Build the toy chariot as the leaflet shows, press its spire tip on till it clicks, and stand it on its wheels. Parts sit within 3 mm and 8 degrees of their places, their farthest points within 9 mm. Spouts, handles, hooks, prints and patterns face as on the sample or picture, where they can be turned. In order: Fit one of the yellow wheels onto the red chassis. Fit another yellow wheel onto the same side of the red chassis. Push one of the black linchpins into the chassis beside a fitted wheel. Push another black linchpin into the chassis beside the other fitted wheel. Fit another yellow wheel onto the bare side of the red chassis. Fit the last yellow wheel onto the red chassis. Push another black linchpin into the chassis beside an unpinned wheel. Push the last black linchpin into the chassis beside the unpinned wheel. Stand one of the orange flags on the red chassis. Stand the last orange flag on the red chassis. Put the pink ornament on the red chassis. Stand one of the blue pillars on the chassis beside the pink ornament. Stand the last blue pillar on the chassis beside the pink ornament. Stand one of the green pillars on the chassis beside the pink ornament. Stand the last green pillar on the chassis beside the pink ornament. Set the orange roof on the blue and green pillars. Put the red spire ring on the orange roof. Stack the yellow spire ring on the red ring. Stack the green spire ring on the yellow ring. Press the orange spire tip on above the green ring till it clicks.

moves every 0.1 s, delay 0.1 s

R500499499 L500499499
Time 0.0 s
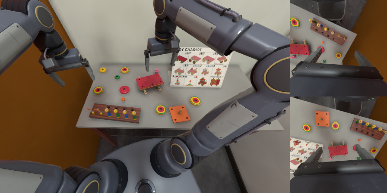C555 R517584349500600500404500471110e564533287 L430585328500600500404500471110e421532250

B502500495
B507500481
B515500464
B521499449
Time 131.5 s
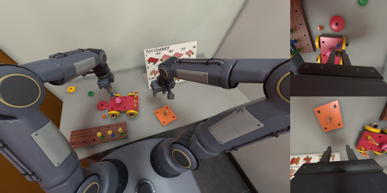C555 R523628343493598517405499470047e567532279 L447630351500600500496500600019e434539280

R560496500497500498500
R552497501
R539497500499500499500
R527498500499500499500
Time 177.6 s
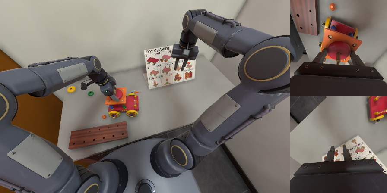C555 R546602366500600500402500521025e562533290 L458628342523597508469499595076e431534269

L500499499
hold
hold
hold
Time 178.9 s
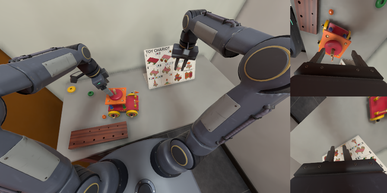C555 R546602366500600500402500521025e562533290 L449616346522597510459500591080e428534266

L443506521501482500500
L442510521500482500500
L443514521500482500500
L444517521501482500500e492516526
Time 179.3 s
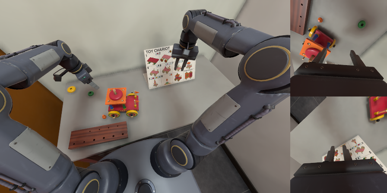C555 R546602366500600500402500521025e562533290 L424618356519597516437500577077e424537272

L445519521501482500500e491518527
L446521520500482500500
L447524520500481500500
L446528520501481500500
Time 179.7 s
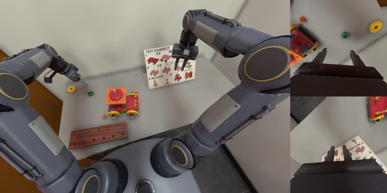C555 R546602366500600500402500521025e562533289 L401626365515597520418500558077e419545284

L450529519501482500500
L451531518501482501500
L453533517501482501500
L454534517501483500500
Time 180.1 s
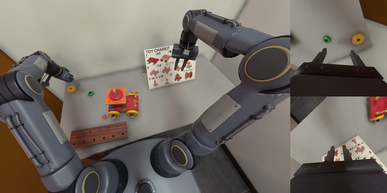C555 R546602366500600500402500521025e562533289 L378640374508597524406500533077e411559295

L461532515501486500500
L469528511500488500500
L480521507500491500500
L489514504501495501500
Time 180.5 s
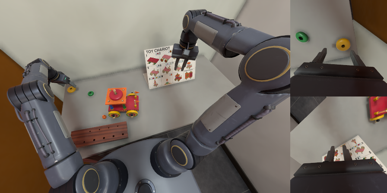C555 R546602366500600500402500521025e562533289 L361654380503597525401501511077e403578304

L496506502
L499501500
hold
hold
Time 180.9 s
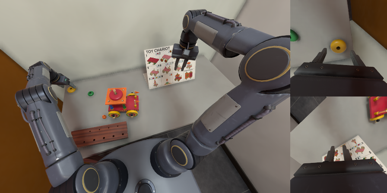C555 R546602366500600500402500521025e562533289 L357658381502597526400500507077e402583305

hold
hold
hold
L501499499
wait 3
L501501499
L501504500
L501508500
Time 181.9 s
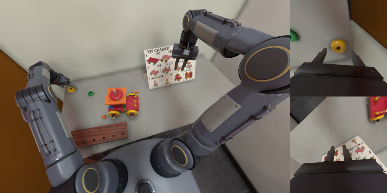C555 R546602366500600500402500521025e562533289 L358658382501597526400500507077e402583305

L501511500
L501512499500500499500
L500511499
L500507499
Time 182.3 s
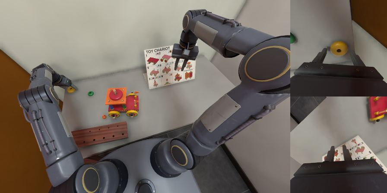C555 R546602366500600500402500521025e562533289 L358663382502597526400500507077e401585306

L500504499
hold
hold
L501499499500500500470
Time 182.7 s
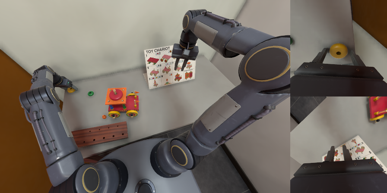C555 R546602366500600500402500521025e562533289 L358665382502597526400501507077e401587306

hold
hold
hold
hold
hold
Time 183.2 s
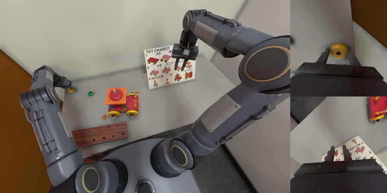C555 R546602366500600500402500521025e562533289 L358665382502597526400501507059e401587306

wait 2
L500494499
L501487498
L507476497
L513468494
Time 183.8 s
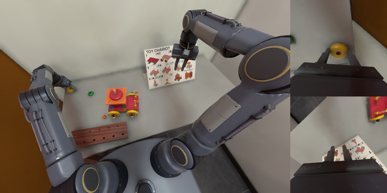C555 R546602366500600500402500521025e562533289 L358663382502597526400501507058e401585306

L523461490500499500500
L533458486500498500500e526453487
L541458483
L545461482499498500500
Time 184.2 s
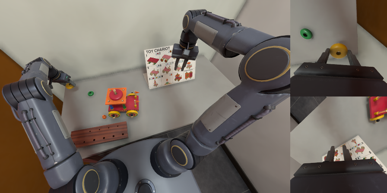C555 R546602366500600500402500521025e562533289 L367647378502596526400500505058e409568301

L548462480
L549464480500498500500
L550467479
L552469479499498500500
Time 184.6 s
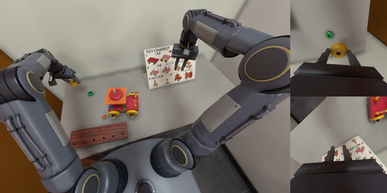C555 R546601366500600500402500521025e562533289 L387631370501596526400500503058e422549290

L552472479
L553474479500499499500
L554476478500498499500
L555478478e522484471
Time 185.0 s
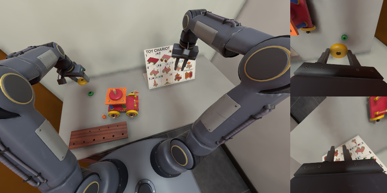C555 R546602366500600500402500521025e562533289 L410619362501596526400500501058e432537275

L557481477499498500500
L556485477
L556489477500498500500
L554493478
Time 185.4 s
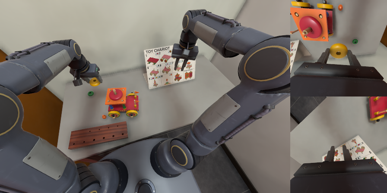C555 R546602366500600500402500521025e562533290 L434611352500597526400500498058e440531262

L548497480500499499500
L537501484
L522504490500499500500
L511505494
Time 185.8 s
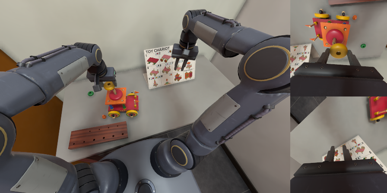C555 R546602366500600500402500521025e561533290 L454610344500597526400501496058e445529255

L505504497
hold
hold
hold
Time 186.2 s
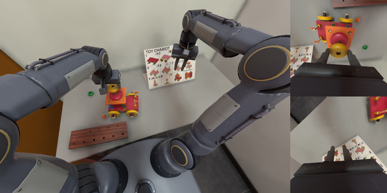C555 R546602366500600500402500521025e561533290 L457612343499597526400500495058e446529254

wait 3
L498500499
hold
L499499498
hold
hold
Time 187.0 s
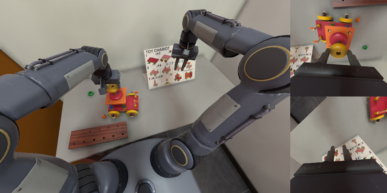C555 R546602366500600500402500521025e562533290 L457612343499597526400500495058e446529254

hold
L499500499
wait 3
L500500499499500500500
L501503499
L501505499499500500500
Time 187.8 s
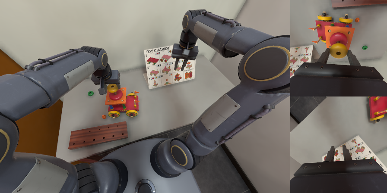C555 R546602366500600500402500521025e562533290 L457612343499597525400500495058e446529255

L500505499
L500505499
L500505499
L499505499
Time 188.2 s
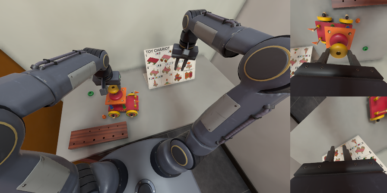C555 R546602366500600500402500521025e562533290 L457614343499597524400500495058e447529256

L499505499
L499505498
L499506499
L499505499
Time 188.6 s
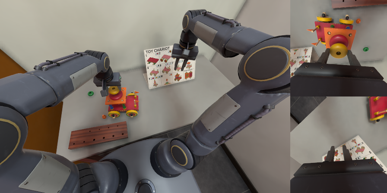C555 R546602366500600500402500521025e561533290 L457617343499597524400500495058e447530257

L500505499
L500505499
L499505499
L499505499
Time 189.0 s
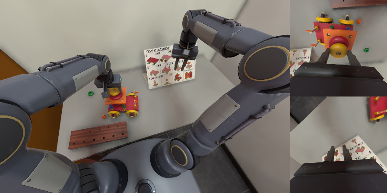C555 R546602366500600500402500521025e561533290 L457619343499597524400500495058e448530258

L500505499
L500505499
L499505499e504501502
L499505499e504501502
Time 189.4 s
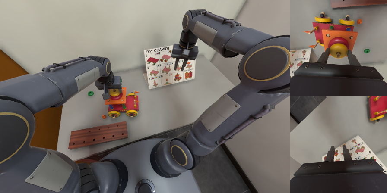C555 R546602366500600500402500521025e561533290 L457622343499597524400500495058e448530259

L500505499e503501502
L500503499e501501502
L499502499e501500501
hold
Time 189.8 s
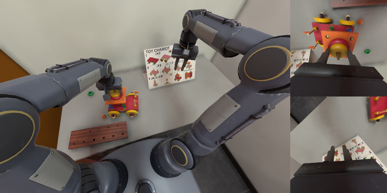C555 R546602366500600500402500521025e561533290 L457623343499597525400500495058e449530260

hold
L499499499
hold
hold
hold
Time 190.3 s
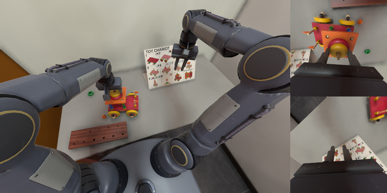C555 R546602366500600500402500521025e561533290 L457623343499597524400500495058e449530259

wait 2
L500500499500500500514
hold
L500499498
hold
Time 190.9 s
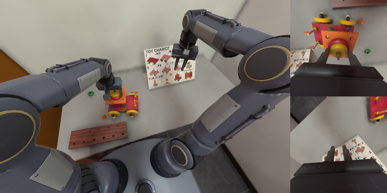C555 R546602366500600500402500521025e561533290 L457623343499597524400500495068e449530260

hold
hold
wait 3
L500496499
L499492499
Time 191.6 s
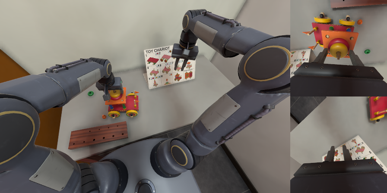C555 R546602366500600500402500521025e561533290 L457623343499597524400500495072e449530259

L497484501
L493476502500500500488
L484473506498501500500
L473474511497502500500
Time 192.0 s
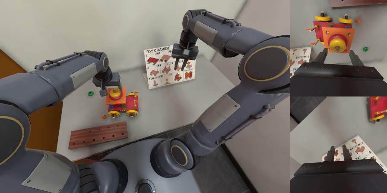C555 R546602366500600500402500521025e561533290 L455615344499597524400500495072e447530257

L462483517496502500500
L454492520495502500500
L451503522495502500500
L450509522495503500500
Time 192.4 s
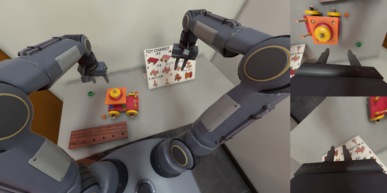C555 R546602366500600500402500521025e561533290 L438609352500599517400500498060e443532264

L452516521495503500500
L453522520495502500500
L454528520495502500500
L457532519495503500500
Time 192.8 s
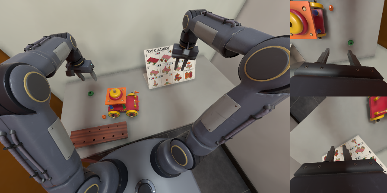C555 R546602366500600500402500521025e562533289 L417618362501600509400500502060e437539281

L461536516496503501500
L465540514496502501500e486533534
L474543511497501500500e489532530
L482547508498501500500
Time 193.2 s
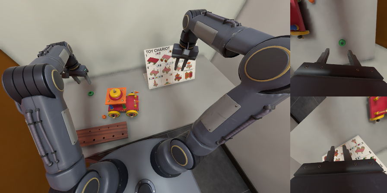C555 R546602366500600500402500521025e562533289 L401634369500600501400500506060e430552297

L489547504
L496544501
L500533499
L501522499
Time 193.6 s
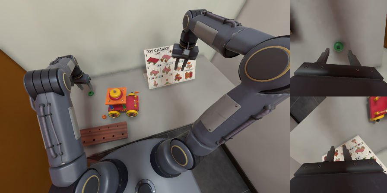C555 R546602366500600500402500521025e562533289 L398654371501600500400501507060e427563305

L500511499
hold
L500500499
hold
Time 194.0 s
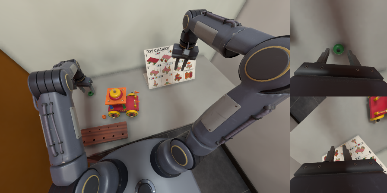C555 R546602366500600500402500521025e562533289 L397659371500600500400500507060e426565306

hold
L500501499
L500504499
L499508499
L499511500
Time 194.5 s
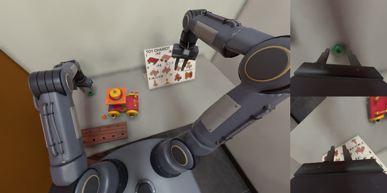C555 R546602366500600500402500521025e562533289 L397660371500600500400500507060e426566307

L500512500
L500511499
L500508499
L500504499
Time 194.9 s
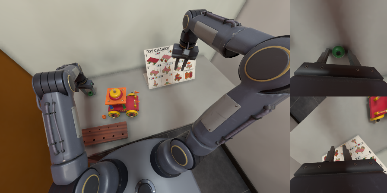C555 R546602366500600500402500521025e562533289 L397665371500600500400500507060e426568308

hold
hold
L499499499500500501469
hold
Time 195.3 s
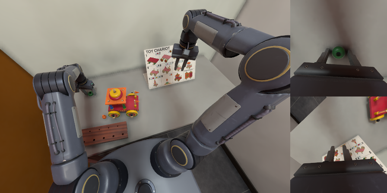C555 R546602366500600500402500521025e562533289 L397666371500600500400500507060e426569309

hold
hold
hold
hold
